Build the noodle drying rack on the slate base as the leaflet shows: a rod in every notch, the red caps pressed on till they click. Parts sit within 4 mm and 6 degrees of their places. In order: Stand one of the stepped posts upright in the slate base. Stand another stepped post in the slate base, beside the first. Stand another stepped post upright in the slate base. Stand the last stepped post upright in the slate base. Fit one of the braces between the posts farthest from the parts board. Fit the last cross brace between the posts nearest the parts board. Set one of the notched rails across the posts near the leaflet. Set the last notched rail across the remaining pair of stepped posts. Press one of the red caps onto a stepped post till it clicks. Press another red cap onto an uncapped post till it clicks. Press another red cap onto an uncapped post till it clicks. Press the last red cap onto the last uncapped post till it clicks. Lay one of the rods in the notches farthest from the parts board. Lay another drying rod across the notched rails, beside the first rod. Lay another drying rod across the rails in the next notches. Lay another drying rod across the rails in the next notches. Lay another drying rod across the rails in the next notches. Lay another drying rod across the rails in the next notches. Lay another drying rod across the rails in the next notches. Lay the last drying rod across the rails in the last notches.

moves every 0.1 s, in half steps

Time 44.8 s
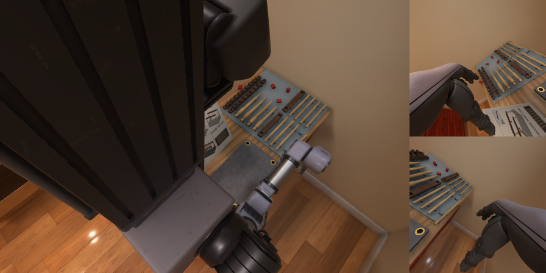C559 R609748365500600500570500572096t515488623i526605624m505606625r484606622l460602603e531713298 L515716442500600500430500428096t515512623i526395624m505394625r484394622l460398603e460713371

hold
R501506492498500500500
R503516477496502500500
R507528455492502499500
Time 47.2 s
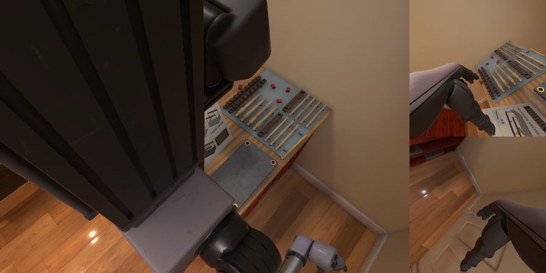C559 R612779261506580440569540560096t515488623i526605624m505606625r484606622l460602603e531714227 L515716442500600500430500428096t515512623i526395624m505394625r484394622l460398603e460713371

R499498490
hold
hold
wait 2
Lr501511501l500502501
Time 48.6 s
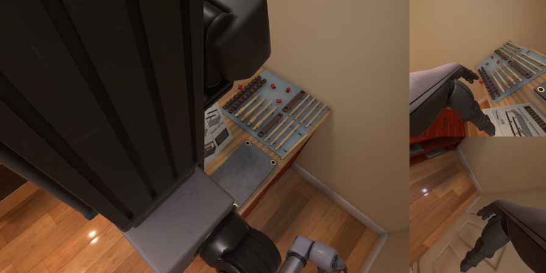C559 R612778260506579439569541559096t515488623i526605624m505606625r484606622l460602603e531714226 L515716442500600500430500428096t515512623i526395624m505394625r489461568l473462561e460713371

B500503491
B499506481
B498510471
B498513462
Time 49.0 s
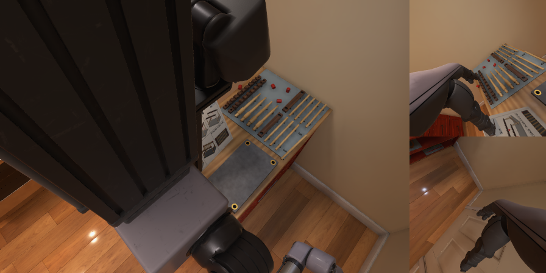C559 R607778253501579439573541554096t515488623i526605624m505606625r484606622l460602603e526714225 L522716441500600500426500433096t515512623i526395624m505394625r489460567l473463560e462713373

B498515455
B498518446
B498520440
B498522434
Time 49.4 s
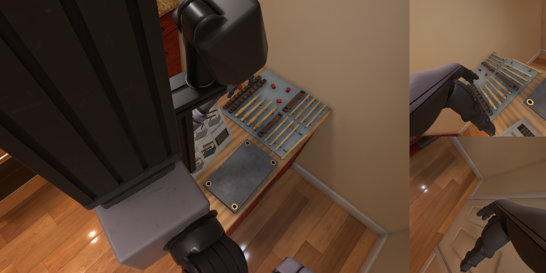C559 R592778235491579440582541541096t515488623i526605624m505606625r484606622l460602603e508714222 L541716435500600500415500447096t515512623i526395624m505394625r489460567l473463560e470713378

B498523430
B497524426
B497526422
B498527421
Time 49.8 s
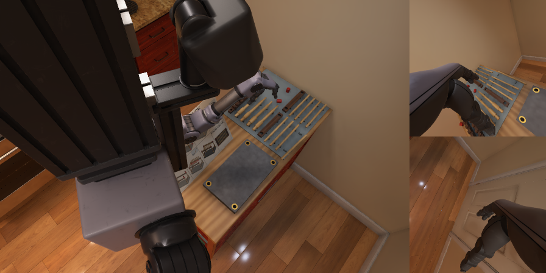C559 R566778216477579444589541521096t515488623i526605624m505606625r484606622l460602603e483714222 L563716422500600500405500468096t515512623i526395624m505394625r489460567l473463560e481713384

B498526421
B498525422
B497525424
B497525426
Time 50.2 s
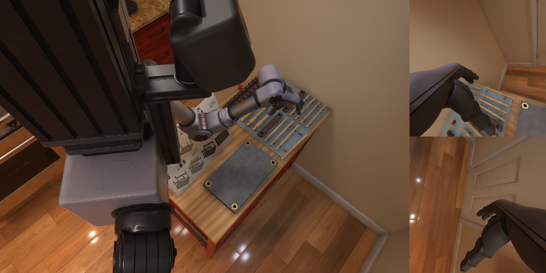C559 R537778203464579451591541499096t515488623i526605624m505606625r484606622l460602603e457714229 L583716404500600500400500491096t515512623i526395624m505394625r489460567l473463560e494713386

B498523431
B498521436
B498519441
B498517449
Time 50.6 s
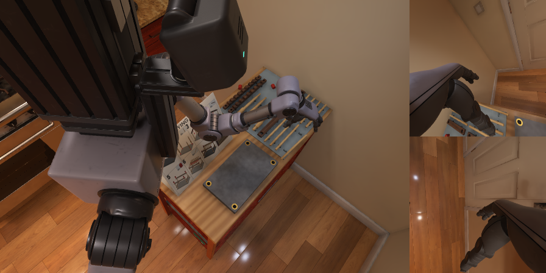C559 R512778198456579458590541482096t515488623i526605624m505606625r484606622l460602603e437714240 L595716387500600500401500511096t515512623i526395624m505394625r489460567l473463560e505713386

B498514458
B498511466
B499508475
B499506483
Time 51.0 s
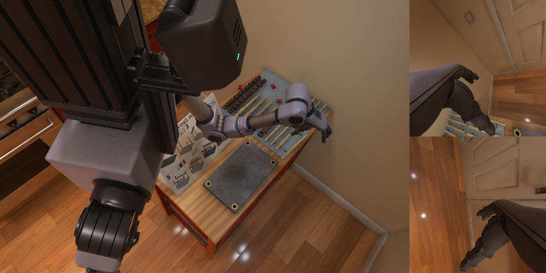C559 R499778198452579463587541473096t515488623i526605624m505606625r484606622l460602603e427714247 L600716377500600500402500520096t515512623i526395624m505394625r489460567l473463560e510713385

B500503493
B499503495
B497508488
B494515478
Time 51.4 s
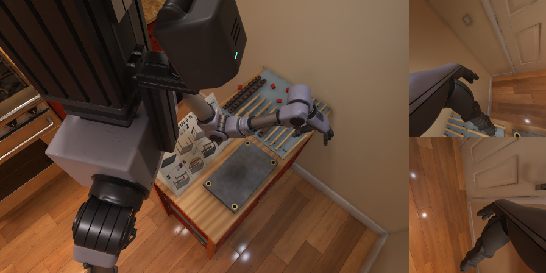C559 R494778199451579464586541471096t515488623i526605624m505606625r484606622l460602603e425714250 L601716375500600500403500523096t515512623i526395624m505394625r489460567l473463560e512713386

B492522468
B490529459
B489535451
B487539444
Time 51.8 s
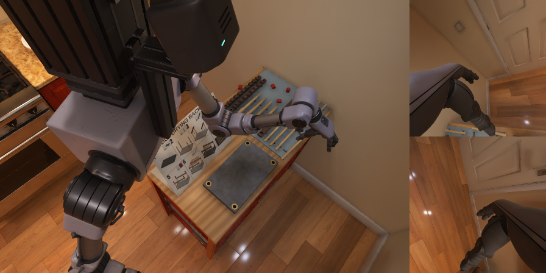C559 R475778208446579471582541459096t515488623i526605624m505606625r484606622l460602603e414714266 L604716369500600500407500536096t515512623i526395624m505394625r489460567l473463560e516713391

B486544437
B485547432
B484551427
B484554424
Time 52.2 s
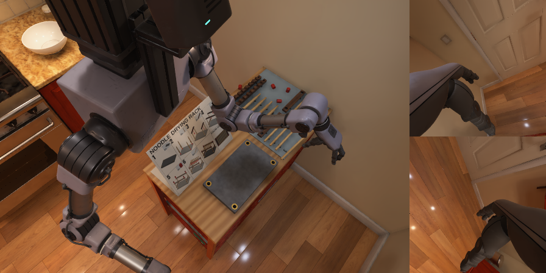C559 R450778225442579482573541445096t515488623i526605624m505606625r484606622l460602603e399714297 L606716360500600500415500552096t515512623i526395624m505394625r489460567l473463560e525713398

B483556421
B483556420
B483556420
B484554423
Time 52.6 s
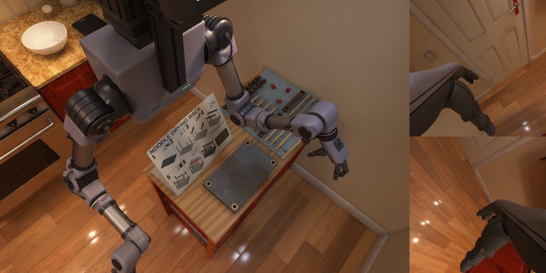C559 R420778259439579498555541427096t515488623i526605624m505606625r484606622l460602603e390714337 L607716345500600500432500574096t515512623i526395624m505394625r489460567l473463560e537713403

B484553425
B485550428
B485547432
B486543438
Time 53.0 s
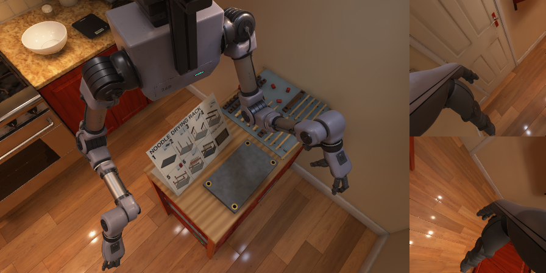C559 R403778290440579511538541417096t515488623i526605624m505606625r484606622l460602603e391714373 L605716334500600500450500587096t515512623i526395624m505394625r489460567l473463560e550713406

B488537447
B490532454
B491527461
B492521470
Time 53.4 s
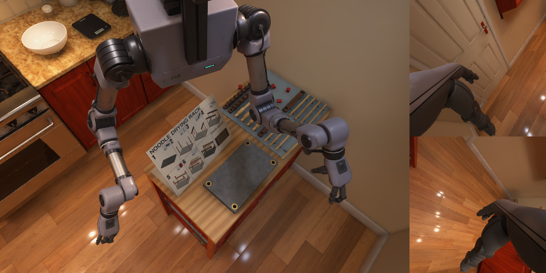C559 R396778311442579519527541413096t515488623i526605624m505606625r484606622l460602603e397714397 L602716328500600500462500593096t515512623i526395624m505394625r489460567l473463560e558713406

B495514480
B498506490
hold
hold
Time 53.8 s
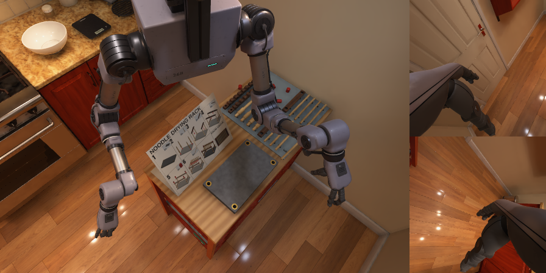C559 R395778315443579521524541412096t515488623i526605624m505606625r484606622l460602603e399714403 L601716326500600500465500594096t515512623i526395624m505394625r489460567l473463560e560713406

hold
hold
hold
L500502500
R500510500e500510500 L500510500e500510500
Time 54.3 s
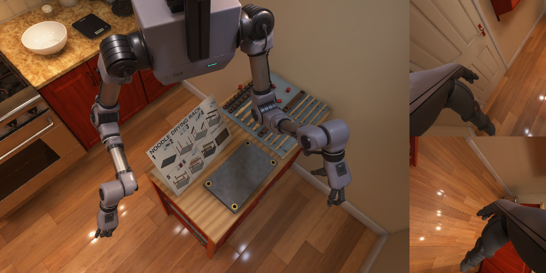C559 R395778315443579521524541412096t515488623i526605624m505606625r484606622l460602603e399714403 L601716326500600500465500594096t515512623i526395624m505394625r489460567l473463560e560713406

R500526500e500526500 L500526500e500526500
R500540500e500538500 L500540500e500538500
R500544500e500542500 L500542500e500542500
R500536500e498540500 L500534500e502540498
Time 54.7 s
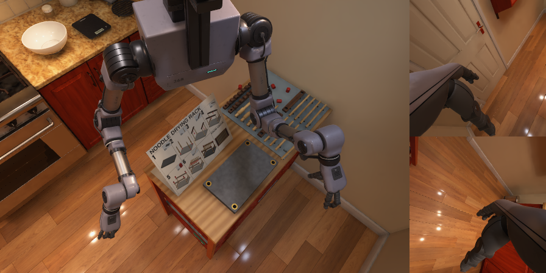C559 R395786315443579521524541412096t515488623i526605624m505606625r484606622l460602603e399722403 L601724326500600500465500594096t515512623i526395624m505394625r489460567l473463560e560721406

R500522500e496526500 L500522500e502526498
hold
hold
hold
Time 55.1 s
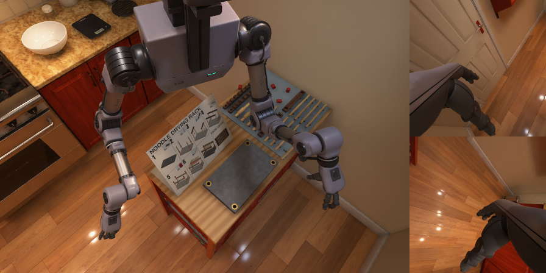C559 R395789315443579521524541412096t515488623i526605624m505606625r484606622l460602603e399725403 L601727326500600500465500594096t515512623i526395624m505394625r489460567l473463560e560724406

hold
hold
L500502502500506500500t500497501i500503501m500503500
L499502506500514500500t500494501i499506501m500507500
L498508518498524502500t500491501i499509501m500510500
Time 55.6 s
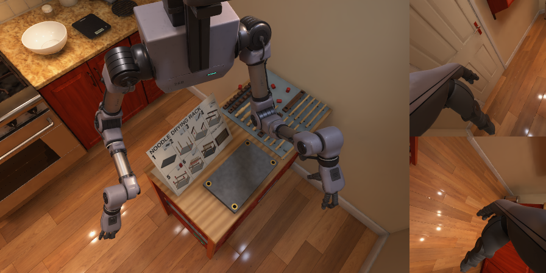C559 R395789315443579521524541412096t515488623i526605624m505606625r484606622l460602603e399725403 L601727327500600500469500595096t515510624i526398625m505397625r489460567l473463560e562724407

L495514529498532502500t500489501i499510500m500511500
L494520539498536502500t500489500i499510500m500511500
L493524543498536504500t500489500i499510500m500511500
L491526547498536504500t500489500i499511500m500511500
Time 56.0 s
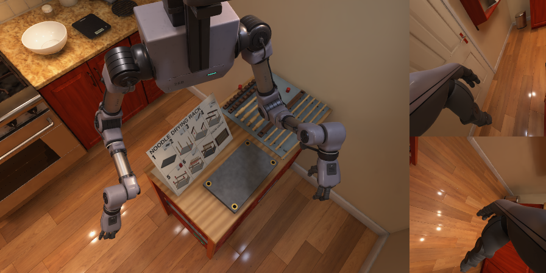C559 R395789315443579521524541412096t515488623i526605624m505606625r484606622l460602603e399725403 L600731335498600499495501600071t515496625i524410626m505410625r489460567l473463560e572725421

L492526549498538504500t500489500i499511500m500511500
L492528553498538504500t500489500i499510500m500511500
L494530555498536504500t500490500i499510500m500511500
L494530555498538504500t500490500i499511500m500511500
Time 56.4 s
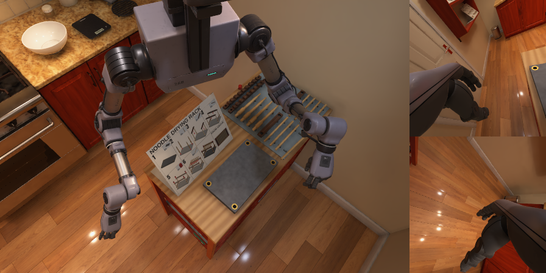C559 R395789315443579521524541412096t515488623i526605624m505606625r484606622l460602603e399725403 L598737346496600499523502597045t515483625i523423626m505424625r489460567l473463560e585721440

L494528555498538502500t500491500i499511500m500511500
L494528557498536502500t500490500i499506500m500505500
L493530559498536504500t500497500i500505500m500504500
L495530559498538504500t500496500m500502500
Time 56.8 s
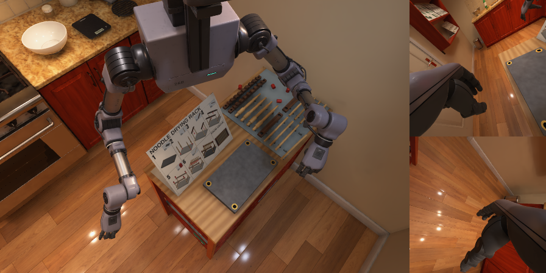C559 R395789315443579521524541412096t515488623i526605624m505606625r484606622l460602603e399725403 L597743357495600499546503589026t515474625i522433626m505433625r489460567l473463560e596711456

L495530559498538504500t500497499i500504499m500503499r500500499
L495528559498536504500t500499500i500501500m500501500
L495528561498536504500t500499500
L497528561500538504500i500499500
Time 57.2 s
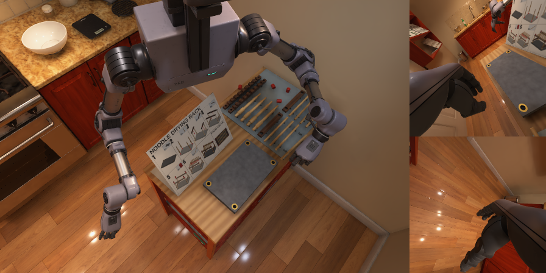C559 R395789315443579521524541412096t515488623i526605624m505606625r484606622l460602603e399725403 L595750372493600500572505569021t515472624i522436626m505435625r489460566l473463560e603699466

L497528561500538502500
L495528561498536502500
L495528563498536504500
L497526563500536504500
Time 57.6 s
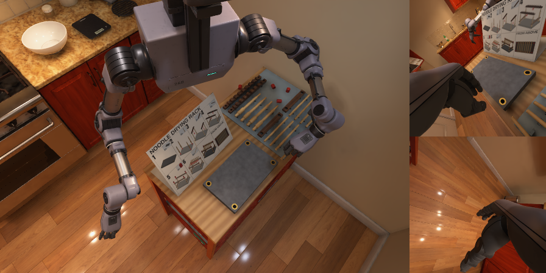C559 R395789315443579521524541412096t515488623i526605624m505606625r484606622l460602603e399725403 L594756385491600501588508546021t515471625i522435625m505435625r489460566l473463560e606693471

L495526563500538502500
L495526563500536502500
L495526565500536502500
L495524565500538502500
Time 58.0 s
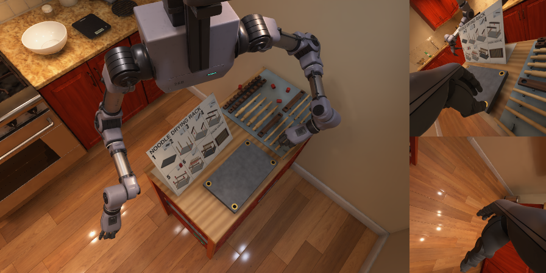C559 R395789315443579521524541412096t515488623i526605624m505606625r484606622l460602603e399725403 L593762400490599503598509520021t515471625i522435625m505435625r489460566l473463560e607690474

L494524567500538502500
L494524567498536502500
L494524567498536502500
L494524569500538502500
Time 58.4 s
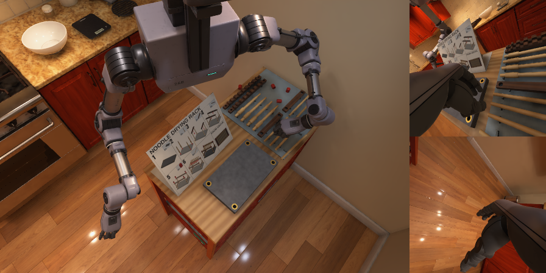C559 R395789315443579521524541412096t515488623i526605624m505606625r484606622l460602603e399725403 L592767415489599504599511491021t515471625i522435625m505435625r489460566l473463560e605688478

L492524569500538502500
L492524569500536502500
L492524571500536502500
L490524572500536502500
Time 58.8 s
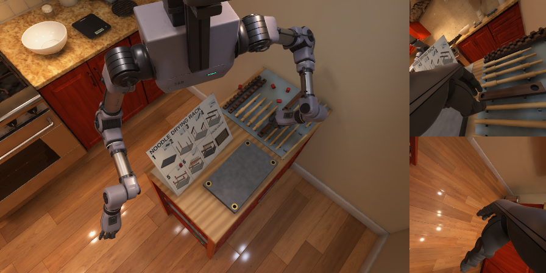C559 R395789315443579521524541412096t515488623i526605624m505606625r484606622l460602603e399725403 L590773430489599507592513464021t515471625i522435625m505435625r489460566l473463560e602689483

L490524572500536502500
L490524572500536502500
L488524572500536502500
L489520560498530502500
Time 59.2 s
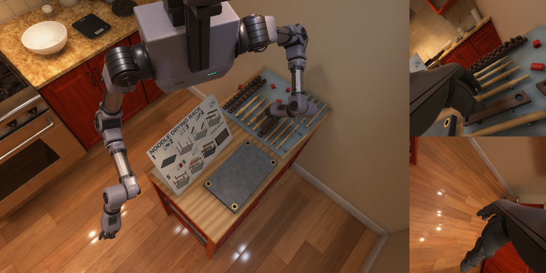C559 R395789315443579521524541412096t515488623i526605624m505606625r484606622l460602603e399725403 L588778446489599509579514440021t515471625i522435625m505435625r489460566l473463560e596690489

L492518549500524500500
L495516541500514498500
L494518533500504500500
L498522518
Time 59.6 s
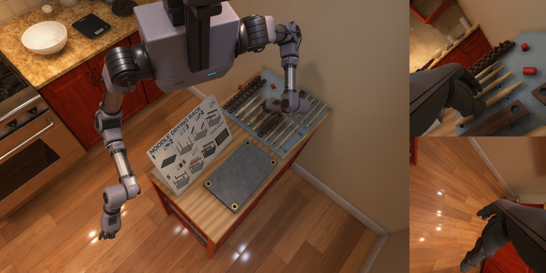C559 R395789315443579521524541412096t515488623i526605624m505606625r484606622l460602603e399725403 L586782456490599509571514431021t515471625i522435625m505435625r489460566l473463560e591691494

L498524504
L498516498
hold
hold
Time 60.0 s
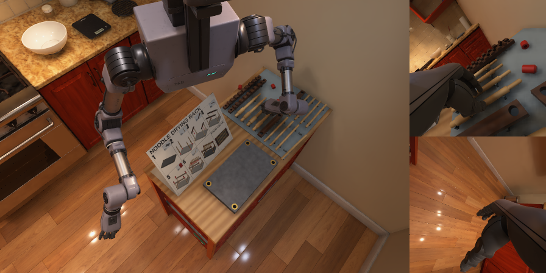C559 R395789315443579521524541412096t515488623i526605624m505606625r484606622l460602603e399725403 L586785457490599510571514431021t515471625i522435625m505435625r489460566l473463560e587695494

hold
L500516500
L500530500500500498500
L498534498
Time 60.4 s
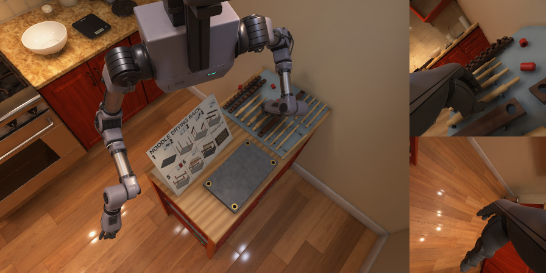C559 R395789315443579521524541412096t515488623i526605624m505606625r484606622l460602603e399725403 L586789457490599510571514431021t515471625i522435625m505435625r489460566l473463560e583699493

L500530500
L500518500
hold
hold
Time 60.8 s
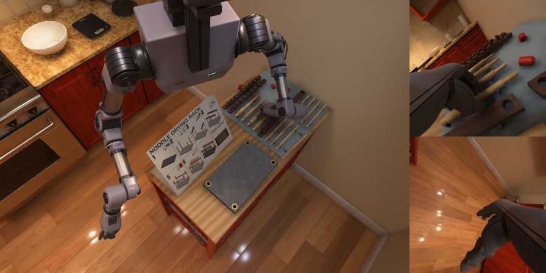C559 R395789315443579521524541412096t515488623i526605624m505606625r484606622l460602603e399725403 L586793457491599510571513431021t515471625i522435625m505435625r489460566l473463560e578704492

Lt500498500i500501500m500502500
Lt500494500i500505500m500505500
Lm500505500
Lt500495500i500505500m500505500
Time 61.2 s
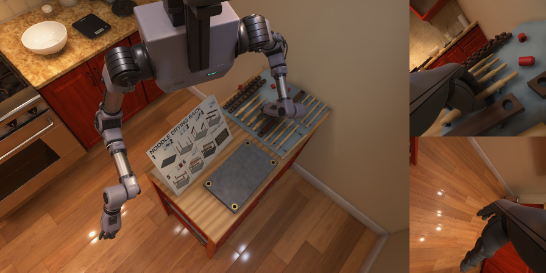C559 R395789315443579521524541412096t515488623i526605624m505606625r484606622l460602603e399725403 L586793456491599510571513431014t515467625i522439626m505439626r489460566l473463560e578704492

Lt500499500i500501500m500501500
Lt501489496i500505498m500505497r500499499l500500499
Lt502478492i499510496m500510495r500500497l500500497
Lt503471487i499514494m500513493
L500498500t503473488r500500497
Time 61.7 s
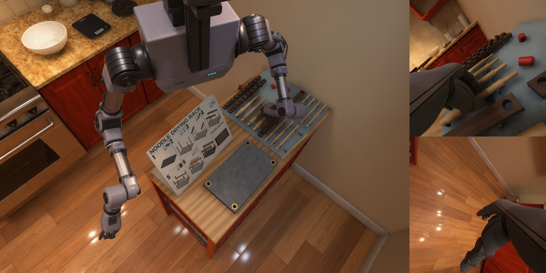C559 R395789315443579521524541412096t515488623i526605624m505606625r484606622l460602603e399725403 L586793456491599510571513431010t515465624i522440625m505440625r489460563l473463557e578704492

L500482500m500513494r500500497l500500498
L502468500i499514495l500500498
L502468500502498500500r500500497l500500498
L498474496502494500500r500499497l500500498
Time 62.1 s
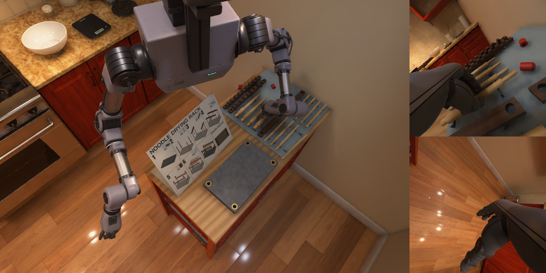C559 R395789315443579521524541412096t515488623i526605624m505606625r484606622l460602603e399725403 L587788456491599510571513431010t515465624i522440625m505440625r489460561l473463555e584698494

L491476489502484498500
L488476481504474496500t503474489r500499498l500499498
L485476472506468497500
L482476462506466497500r500499498l500499498
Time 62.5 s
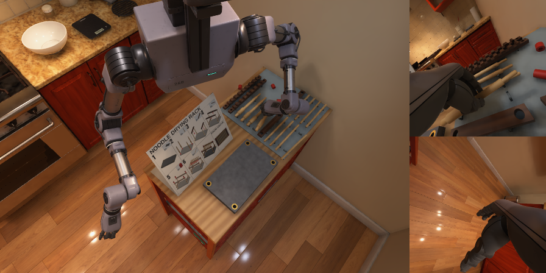C559 R395789315443579521524541412096t515488623i526605624m505606625r484606622l460602603e399725403 L584782452492599512583513446010t515465624i522440625m505440625r488459557l473462553e591691493

L479474454506466499500
L476474450508464501500
L476476448508466503500r500499499l500499499
L476478446511466507500
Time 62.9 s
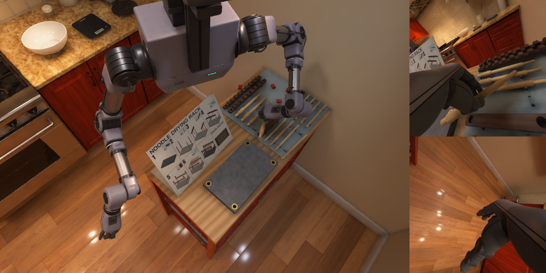C559 R395789315443579521524541412096t515488623i526605624m505606625r484606622l460602603e399725403 L579777442489598515594515470010t515465624i522440625m505440625r488458556l473461551e596690490

L473476443511466509500
L473478441513468509500
L475480440515470510500
L475480438516470512500
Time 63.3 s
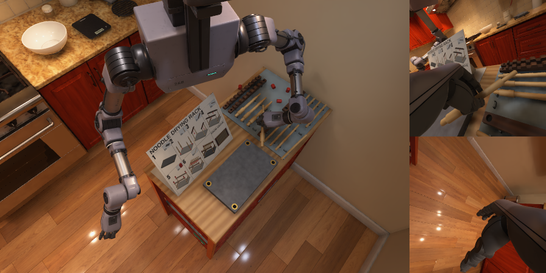C559 R395789315443579521524541412096t515488623i526605624m505606625r484606622l460602603e399725403 L572771429478595522597523496010t515465624i522440625m505440625r488457555l472461551e594697485

L475480438516470512500
L475482438518470514500
L475484438518472514500
L477486436518472514500
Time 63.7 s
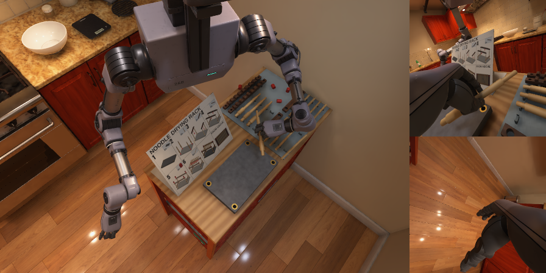C559 R395789315442579521524541412096t515488623i526605624m505606625r484606622l460602603e399725403 L566767416463589528592532521010t515465624i522440625m505440625r488457555l472461551e590706478

L477486438520472514500
L477486440522472514500
L479488440519474512500
L479490438519474512500
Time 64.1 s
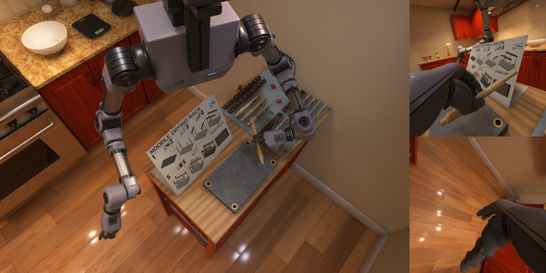C559 R395789315442579521524541412096t515488623i526605624m505606625r484606622l460602603e399725403 L561764402448580532582535545010t515465624i522440625m505440625r488457555l472461551e585714469

L479490438522474514500
L479490440522474514500
L479490440520474514500t504475489l500499500
L479492438520474514500
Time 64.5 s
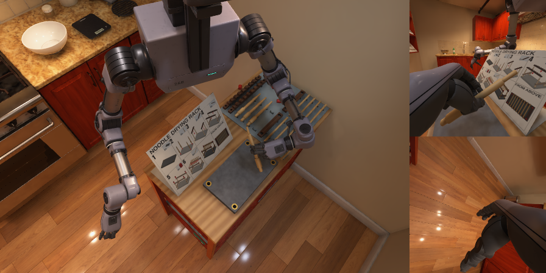C559 R395789315443579521524541412096t515488623i526605624m505606625r484606622l460602603e399725403 L555761389434568533567534566010t515465624i522440625m505440625r488457555l472461551e579721461

L479494438520474514500
L479494438522474516500
L479494436522476516500
L478494434520476516500
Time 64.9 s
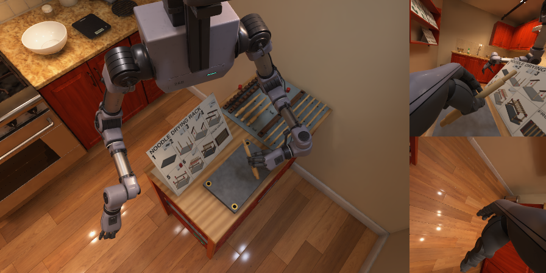C559 R395789315443579521524541412096t515488623i526605624m505606625r484606622l460602603e399725403 L551759376422555530552529581010t515465624i522440625m505440625r488457555l472460551e573726453

L476494434520476516500
L476496434520476518500
L476498432520478520500
L476498430521478522500
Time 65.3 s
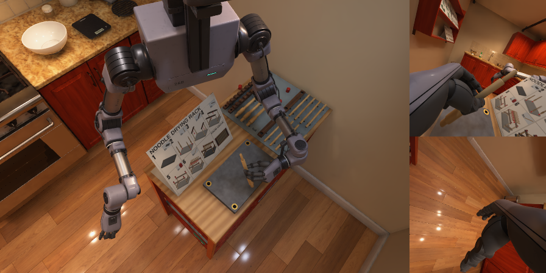C559 R395789315443579521524541412096t515488623i526605624m505606625r484606622l460602603e399725403 L544758359410537522531519593010t515465624i522440625m505440625r488457555l472460551e566729444

L476498430519480522500
L476498428519482524500
L475500426519486526500
L476502430519488526500
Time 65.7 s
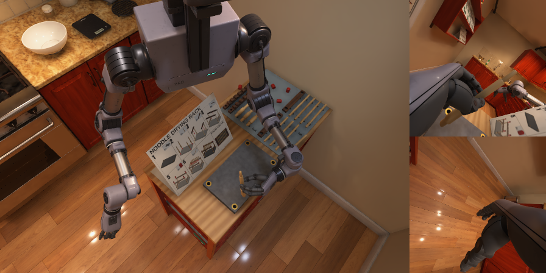C559 R395789315442579521524541412096t515488623i526605624m505606625r484606622l460602603e399725403 L538757343402516514516509598010t515465624i522440625m505440625r488457555l472460551e560731432

L479504442517490522500
L483504456514492520500
L488506469508496513500
L494510483503498506500
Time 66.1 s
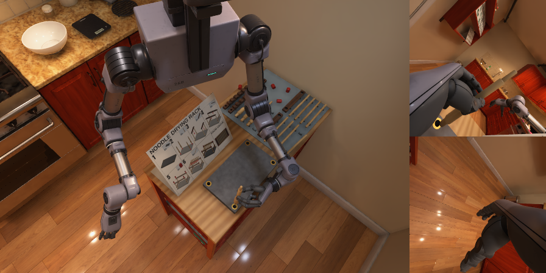C559 R395789315442579521524541412096t515488623i526605624m505606625r484606622l460602603e399725403 L534757332400500510510501600010t515465624i522440625m505440625r488457555l472460551e557730422

L499518492
L500522498
L500514500
hold
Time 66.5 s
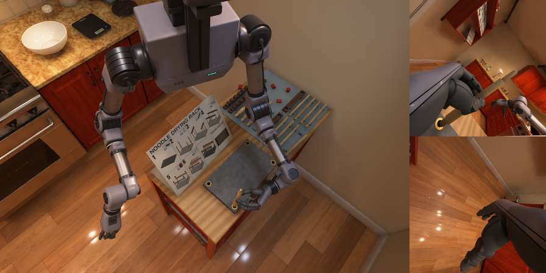C559 R395789315443579521524541412096t515488623i526605624m505606625r484606622l460602603e399725403 L534761331400499509509500600010t515465624i522440625m505440625r488457555l472460551e557729419

hold
hold
L500502496
L499506494
L499506494
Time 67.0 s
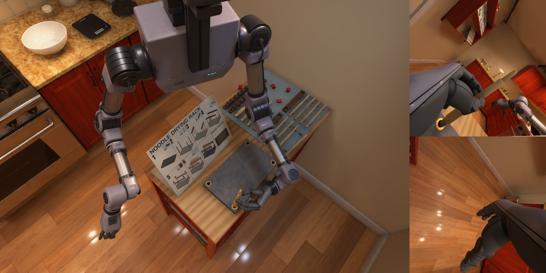C559 R395789315443579521524541412096t515488623i526605624m505606625r484606622l460602603e399725403 L534761331400500509509500600010t515465624i522440625m505440625r488457555l472460551e557729419

L500508498
L500508500
L500510500
hold
